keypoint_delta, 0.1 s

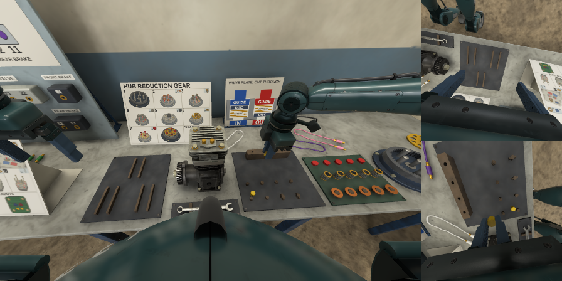R 197 379 308, 0 100 0, 6 0 -100, 16. L -357 244 190, 0 100 0, -100 0 0, 110. Base. Head 0 46. Camera 1324, 0 72 70, 100 0 0

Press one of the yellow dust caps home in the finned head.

R474451496501500484499500516 L500500500 B500500500 E499499
